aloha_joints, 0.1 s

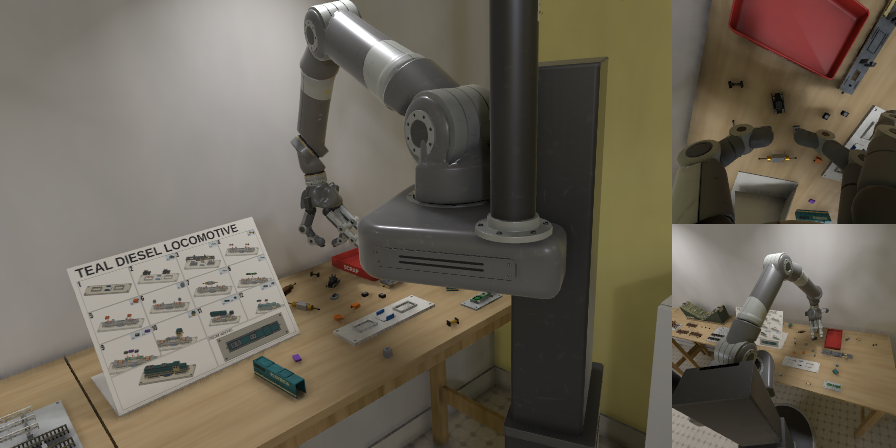R joints 32 58 -9 81 -9 55 127, 535 -390 122, -10 0 -99, -99 4 10, 24, tips 0 -25 158, 30 123 159, 0 22 160, -30 122 159. Torso joints 962. Base. Camera -180 792 596, 48 -83 -29, -87 -48 -9
[0.558, 1.007, -0.155, 1.412, -0.155, 0.954, 2.212, 0.16, 0.000, -0.025, 0.158, 0.030, 0.123, 0.159, 0.000, 0.022, 0.160, -0.030, 0.122, 0.159, 0.962, 0.000, 0.000, 0.000]

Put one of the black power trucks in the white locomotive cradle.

[0.559, 1.003, -0.152, 1.414, -0.160, 0.954, 2.199, 0.16, 0.000, -0.024, 0.157, 0.030, 0.125, 0.157, 0.000, 0.023, 0.160, -0.030, 0.125, 0.157, 0.962, 0.000, 0.000, -0.001]
